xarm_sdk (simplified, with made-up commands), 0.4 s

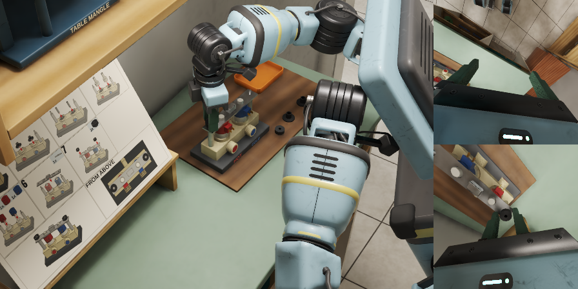R 609 -147 141, 0 0 -100, -53 85 0, 30. L 331 155 301, 0 0 -100, 0 100 0, 110. Base. Camera 320 846 1110, 19 -68 -71, -97 -26 -1
right.set_servo_cartesian([608.6, -146.9, 141.0, -179.9, 0.2, -147.8])
right.set_gripper_position(229)
left.set_servo_cartesian([330.9, 155.5, 300.6, -180.0, 0.0, 180.0])
left.set_gripper_position(850)
base.move(0.0, 0.0, 0.0)

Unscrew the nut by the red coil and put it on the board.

right.set_servo_cartesian([608.7, -146.8, 139.6, -179.9, 0.1, -168.7])
left.set_servo_cartesian([331.0, 155.4, 300.6, -180.0, 0.0, 180.0])
base.move(-0.1, -0.2, 0.0)
